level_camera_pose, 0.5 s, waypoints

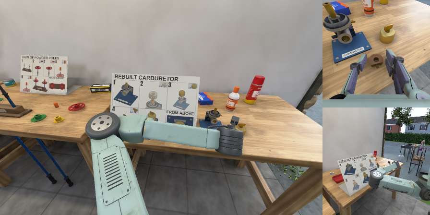R 303 417 413, 46 60 66, 82 0 -57, 51. Base. Head 4 32. Camera 450, 0 53 85, 100 0 0
R576604353546560566582500443051 B500500500 E500500

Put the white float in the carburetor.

R559561356541564565584500447059
